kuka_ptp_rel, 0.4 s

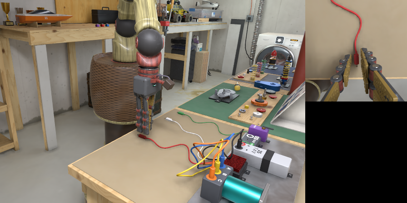R joints 37 37 20 79 -1 43 136, 557 -405 51, -1 -1 -100, 11 -99 1, 20. Torso joints 268. Base. Camera 1047 -957 418, -60 72 -35, 75 65 4

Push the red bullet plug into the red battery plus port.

PTP_REL {A1 -0.29, A2 1.40, A3 0.44, A4 -0.67, A5 -0.80, A6 -1.15, A7 0.90}
